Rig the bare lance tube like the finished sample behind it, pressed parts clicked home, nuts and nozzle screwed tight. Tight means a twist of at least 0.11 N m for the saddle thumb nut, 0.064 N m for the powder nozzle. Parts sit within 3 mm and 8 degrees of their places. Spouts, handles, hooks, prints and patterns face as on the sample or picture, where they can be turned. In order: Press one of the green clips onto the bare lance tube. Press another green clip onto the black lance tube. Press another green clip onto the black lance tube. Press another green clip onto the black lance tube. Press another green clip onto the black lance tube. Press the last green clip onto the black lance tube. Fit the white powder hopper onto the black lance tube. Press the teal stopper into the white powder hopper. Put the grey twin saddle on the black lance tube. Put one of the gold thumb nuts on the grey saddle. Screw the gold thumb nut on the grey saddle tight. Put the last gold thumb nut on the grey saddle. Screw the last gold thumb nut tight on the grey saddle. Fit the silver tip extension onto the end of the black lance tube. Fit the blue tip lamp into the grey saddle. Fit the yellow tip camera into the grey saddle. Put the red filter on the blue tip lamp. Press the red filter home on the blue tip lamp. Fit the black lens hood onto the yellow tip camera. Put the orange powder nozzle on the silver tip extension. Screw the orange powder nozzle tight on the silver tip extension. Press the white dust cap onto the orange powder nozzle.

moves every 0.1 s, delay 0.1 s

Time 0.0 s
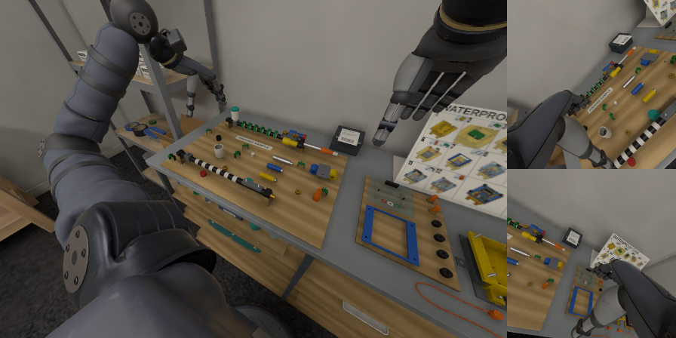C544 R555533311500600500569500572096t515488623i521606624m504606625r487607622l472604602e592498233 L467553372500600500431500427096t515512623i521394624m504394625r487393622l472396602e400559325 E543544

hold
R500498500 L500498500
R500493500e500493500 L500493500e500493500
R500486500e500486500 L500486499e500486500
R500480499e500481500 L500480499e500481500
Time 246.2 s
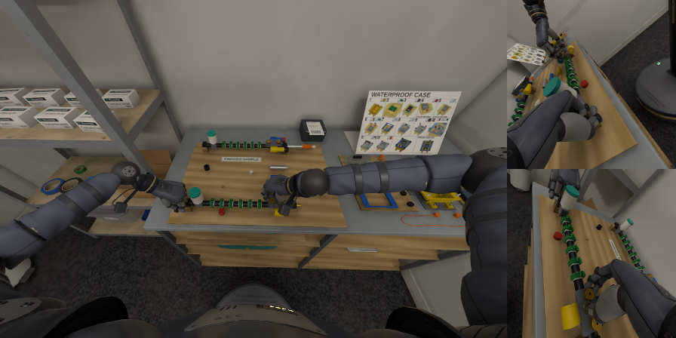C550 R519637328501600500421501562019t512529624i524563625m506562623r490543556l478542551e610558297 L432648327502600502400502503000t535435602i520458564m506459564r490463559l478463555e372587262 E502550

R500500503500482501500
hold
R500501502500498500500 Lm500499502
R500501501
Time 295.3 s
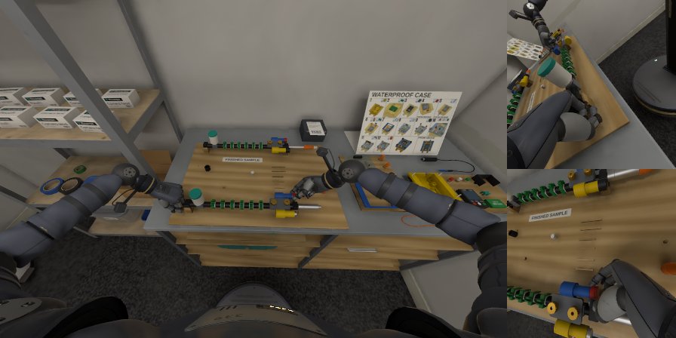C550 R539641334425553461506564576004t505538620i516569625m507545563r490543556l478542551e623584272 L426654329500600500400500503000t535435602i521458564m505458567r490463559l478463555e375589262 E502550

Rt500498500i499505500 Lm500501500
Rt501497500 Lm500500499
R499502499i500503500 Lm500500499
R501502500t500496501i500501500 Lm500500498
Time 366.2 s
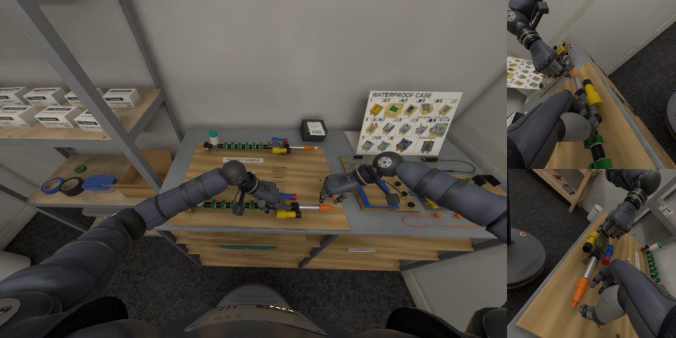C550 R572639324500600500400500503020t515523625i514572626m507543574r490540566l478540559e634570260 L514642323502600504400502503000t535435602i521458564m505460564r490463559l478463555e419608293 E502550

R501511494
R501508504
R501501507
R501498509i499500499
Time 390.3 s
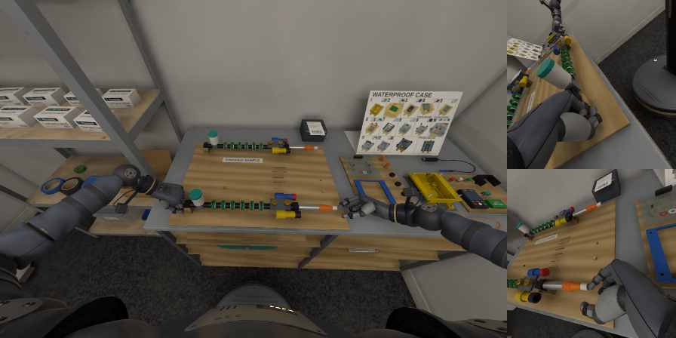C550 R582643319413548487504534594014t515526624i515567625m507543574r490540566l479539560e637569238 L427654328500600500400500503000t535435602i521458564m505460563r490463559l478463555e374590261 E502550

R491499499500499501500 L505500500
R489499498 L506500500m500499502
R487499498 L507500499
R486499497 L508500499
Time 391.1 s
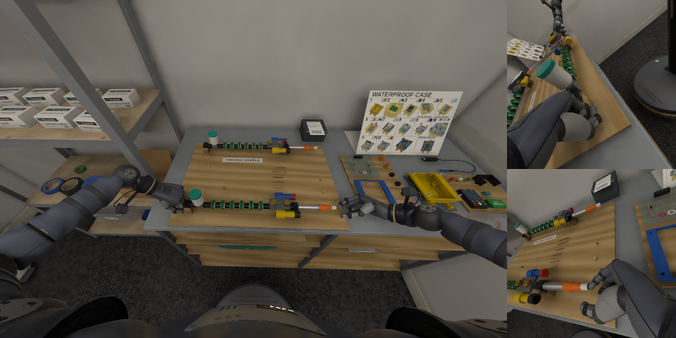C550 R582643319414549488506533594014t515526624i515568625m507543574r490540566l479539560e637568238 L428654328501600500400501502000t535435602i521458563m505461561r490463559l478463555e374590261 E502550

Lm500497505
hold
Lm500497506
R489499498 L505500499
R493499499 L502500499m500497507
R496500500 L501500500m500496507
R498500500 L500500500m500496507
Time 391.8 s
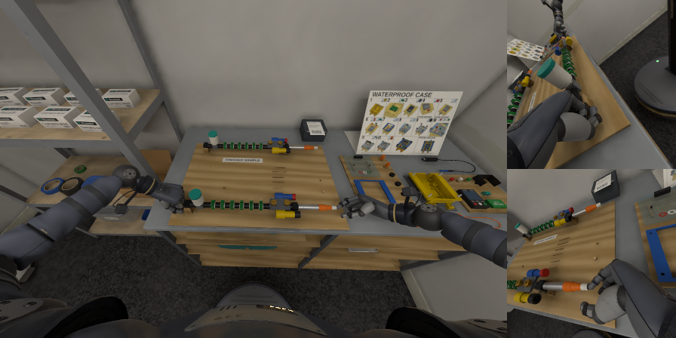C550 R582643319413548487505534594014t515526624i515567626m507543574r490540566l479539560e637569238 L427654328502600500400502502000t535435602i521458564m505460564r490463559l478463555e375590261 E502550

R499501500
R499502501 L501499500m500497504
R499503503i501500500 Lm500498502
R499504506 Lm500499501
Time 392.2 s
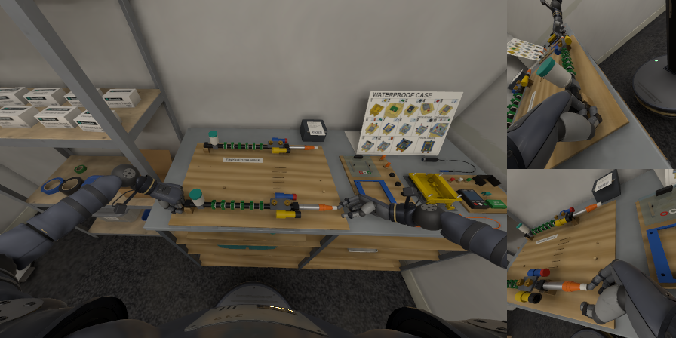C550 R583643320413547487504534594013t515526624i515566626m507543574r490540566l479539560e637570238 L427654328501600500400501503000t535435602i521458564m505457568r490463559l478463555e375590261 E502550

R497504508 L503500500
R495504509i500504501 Lm500501500
R492503508i500506501
R492502506i499502500 Lm500500499
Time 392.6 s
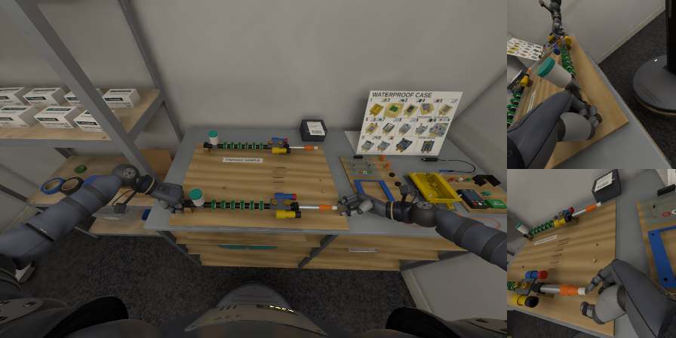C550 R582644323413547486503534594013t515526624i516565625m507543574r490540566l479539560e636573240 L427654328500600500400500503000t535435602i521458564m506458567r490463559l478463555e375590261 E502550

R494501503 Lm500500499
R496501500 Lm500500499
hold
R500500500
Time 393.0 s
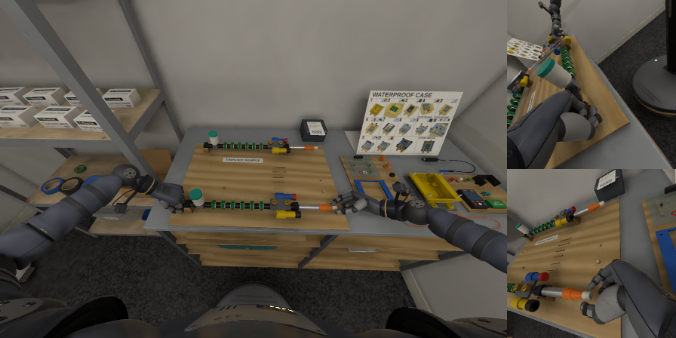C550 R579645324413547486503533594014t515526624i515568626m507543574r490540566l479539560e636575241 L427654328500600500400500503000t535435602i521458564m506459565r490463559l478463555e375590261 E502550

Lm500500499
hold
Rt499504500i500495500 Lm500501499
Rt499505500
Ri500494500
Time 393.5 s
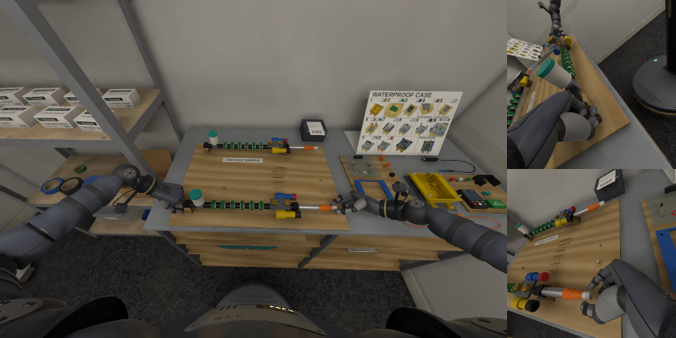C550 R579645324413547486503534594010t515529624i515564626m507543574r490540566l479539560e636575241 L427654328500600500400500503000t535435602i521458564m506460564r490463559l478463555e375590261 E502550

Rt500505500i500494500
Rt501504500i501494500
Rt501504500i501494500
Rt500501499i500497499
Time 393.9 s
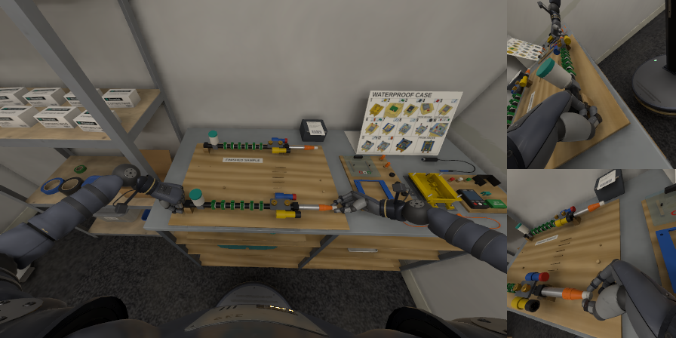C550 R579645324413547486503534594004t515533625i516560626m507543574r490540566l479539560e636575241 L427654328500600500400500503000t535435602i521458564m506460564r490463559l478463555e375590261 E502550

Rt500504499i500495498m500500498r500501498l500500498
Rm500500497
Rr500500497l500500497
R501500500i500497499m500500497r500500497
R503500500
R503500500
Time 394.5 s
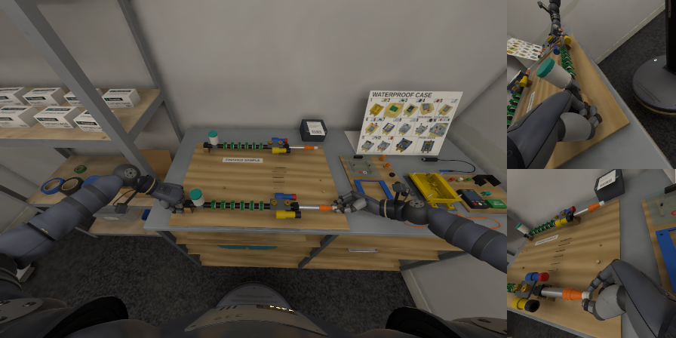C550 R579645324413547486503534594004t515533625i516559626m507543571r490540562l478539557e636575241 L427654328500600500400500503000t535435602i521458564m506460564r490463559l478463555e375590261 E502550

R503500500
R503500500
hold
R503500500
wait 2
Rt500503499m500500499l500501499 L498499500
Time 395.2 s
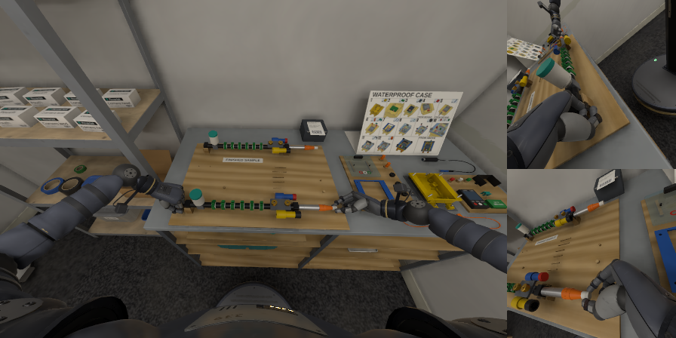C550 R580645324413547486503534594004t515533625i516559626m507543570r490540562l478539556e636575241 L427654328500600500400500503000t535435602i521458564m506460564r490463559l478463555e375590261 E502550

R503499501t500501500i500499500l500500499 L496497500
R503495500t500499500i500501500m500500501l500500501 L493493500500498500500
R502490500501500499500t500498500i500502500m500500501l500499501 L491487502500495500500
R499483501503497496500t500496500i500503500 L492477505500489500500
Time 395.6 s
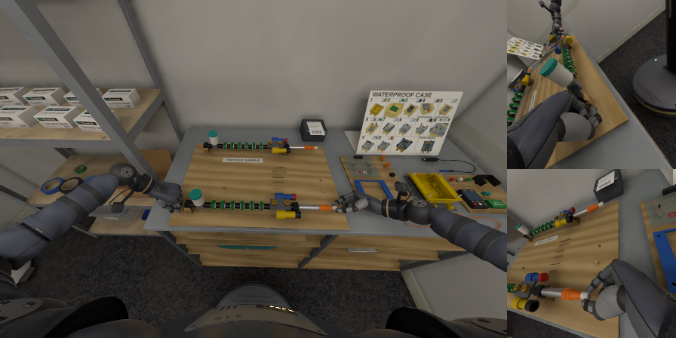C550 R580643324413547486503533594005t515532625i516560626m507543571r490540562l478539557e636574240 L424651329500600500400500500000t535435602i521458564m506460564r490463559l478463555e373588260 E502550

R497476504505494492500t500495500i499504500 L494468507500482500500
R495473506508490488500t500489500i499512500m500500501r500500502l501500501 L497461510500477500500
R494473507510487485500t500482500i500519500m500500502l501500502 L498457511500474500500
R493473509511486483500t500477500i500525500r500500502 L499456512500474500500
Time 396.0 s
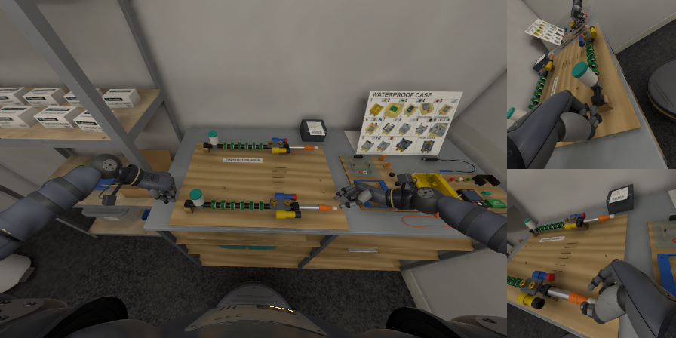C550 R579633326425563481495523597021t515521625i515571626m507543572r490540563l479539558e638567241 L423635333499600500405499468000t535435602i521458564m506460564r490463559l478463555e368578256 E502550

R492474509512485482500t500474499i500527499m499500502r500500502l500500502 L499457513500474499500
R492474509512485482500t500474498i500526498m499500502r500500502 L499458513500473499500
R492475509512486482500 L498459512500473500500
R493475509512486481500m500500501r500500501 L498462511500474500500
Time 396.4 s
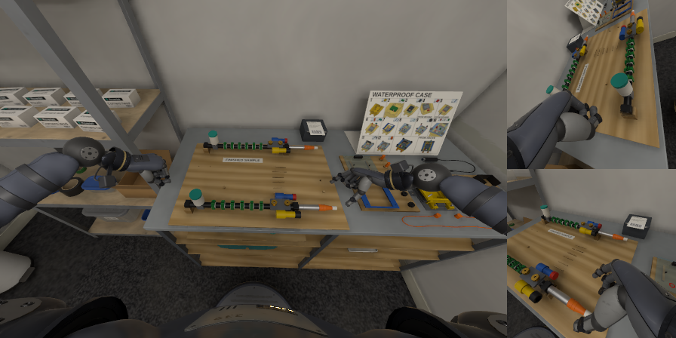C550 R577622330449584480477509597068t515490624i515603624m506543574r490540565l478539560e638566244 L422616338500600500425500434000t535435602i521458564m506460564r490463559l478463555e365569254 E502550

R493476508512486481500 L499467510500476500500
R492477508512486482500 L500476508500482500500
R492478507512486482500 L500486505500489499500
R492480507511486482500 L499494502500494500500
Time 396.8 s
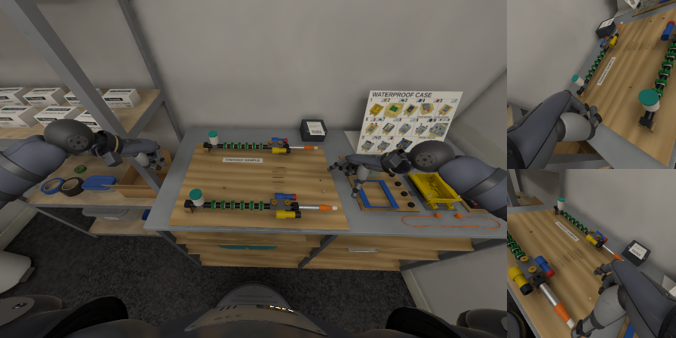C550 R575614334475596487461502592072t515488623i515605624m506543574r490540566l478539560e637566248 L422606342500600500444500417000t535435602i521458564m506460564r490463559l478463555e365567255 E502550

R493483506510488483500 L499498500500498500500
R495489504508491487500 L500500500
R497494502506494492500
R499497501
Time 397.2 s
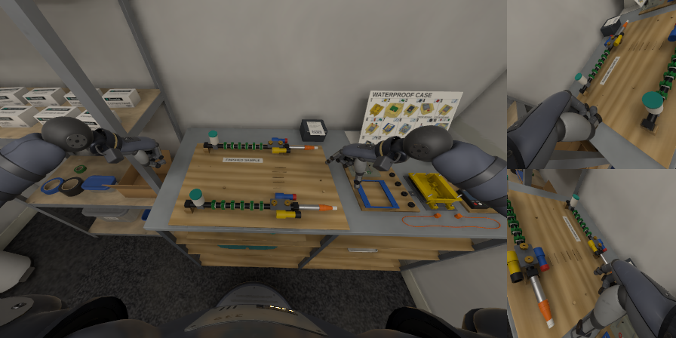C550 R573608336498600499447500585072t515488623i515605624m506543574r490540566l478539560e635568253 L422605342500600500447500415000t535435602i521458564m506460564r490463559l478463555e365567255 E502550

hold
R500500500500500500500
hold
hold
Lt499502503i500504506m500500502
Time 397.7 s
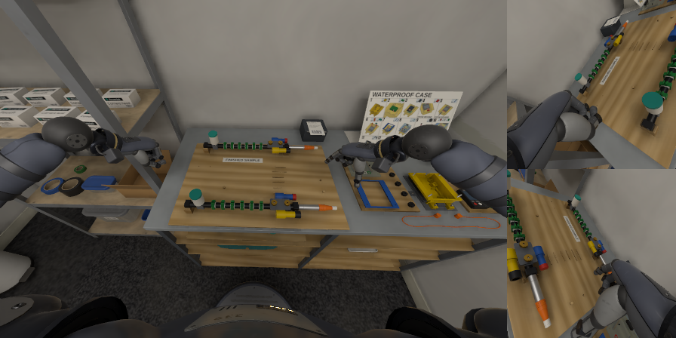C550 R573607337500600500446500584072t515488623i515605624m506543574r490540566l478539560e635568254 L422605342500600500447500415000t535435602i521458564m506460564r490463559l478463555e365567256 E502550

Lt499516514i500505531m500501516r500503506l500501502
Lt492542523i501481556m499484546r499498536l502504519
Lt488564519i502448557m499457557r497466560l499488545
Lt485558508i501436534m499436543r497439555l494451551
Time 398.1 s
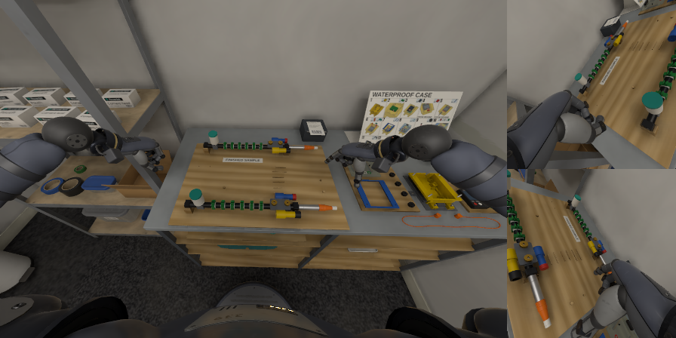C550 R573607337500600500446500584072t515488623i515605624m506543574r490540566l478539560e635568254 L422605342500600500447500415010t529472625i521445619m505449607r490463593l479467574e365567256 E502550

Lt486539499i500450505m499446518r498431529l491432530
Lt491519496i499476496r500463507l496448506
Lm500489500r500483498l499476494
Lt498503499m500496500r500494498l500490495
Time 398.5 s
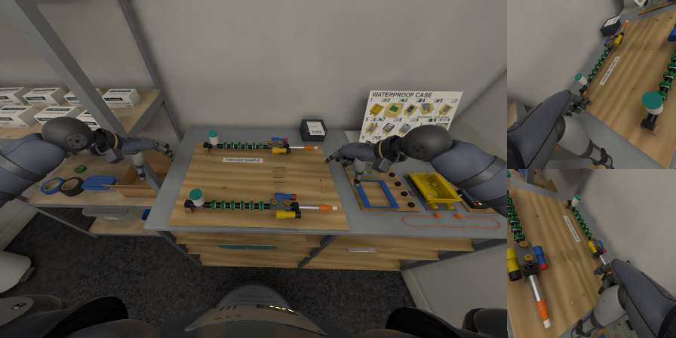C550 R573607337500600500446500584072t515488623i515605624m506543574r490540566l478539560e635568254 L422605342500600500447500415096t516511623i521394624m504395626r488399623l472402605e365567256 E502550

hold
hold
hold
Lr500499500
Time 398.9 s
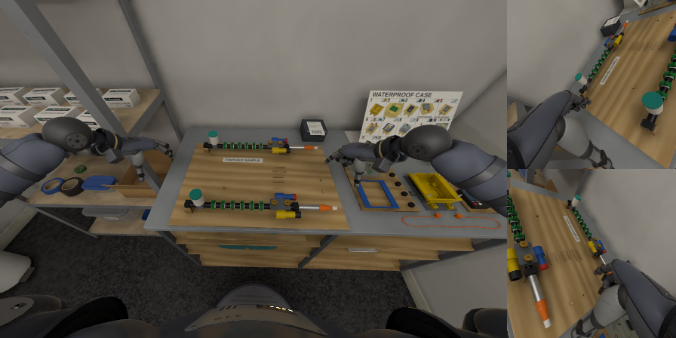C550 R573607337500600500446500584072t515488623i515605624m506543574r490540566l478539560e635568254 L422605342500600500447500415096t515512623i521394624m504393626r488394621l472396602e365567256 E502550

hold
hold
hold
hold
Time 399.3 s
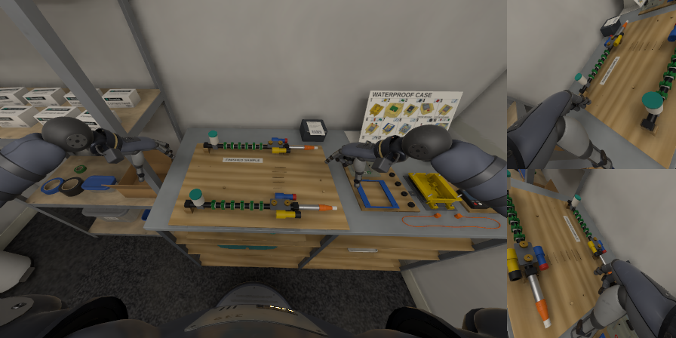C550 R573607337500600500446500584072t515488623i515605624m506543574r490540566l478539560e635568254 L422605342500600500447500415096t515512623i521394624m504393626r487393621l472396602e365567256 E502550

hold
hold
hold
hold
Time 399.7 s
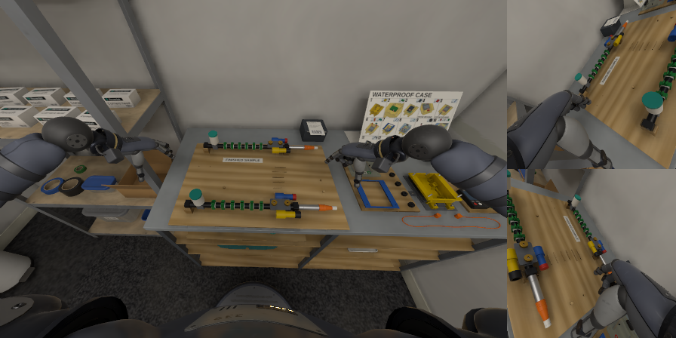C550 R573607337500600500446500584072t515488623i515605624m506543574r490540566l478539560e635568254 L422605342500600500447500415096t515512623i521394624m504393626r487393621l472396602e365567256 E502550

done
